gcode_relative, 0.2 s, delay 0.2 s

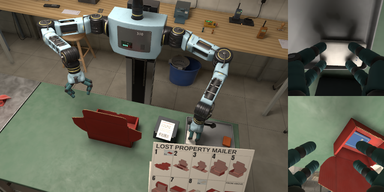R 462 -195 1020, 21 17 -96, -49 87 5, 60, tips 19 -38 120, 19 38 120, -19 37 120, -19 -38 120. L 448 432 857, -1 1 -100, 100 2 -1, 35, tips 19 28 132, 19 -23 131, -19 -26 132, -19 26 132. Base. Camera 1163 268 1882, -66 -12 -74, -23 97 5

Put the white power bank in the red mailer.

T1 G91 G1 X0.3 Y-0.4 Z-0.2 A0.0 B0.0 C0.0 S60.2
T2 G91 G1 X6.8 Y-1.1 Z-5.5 A0.0 B0.0 C0.0 S31.2
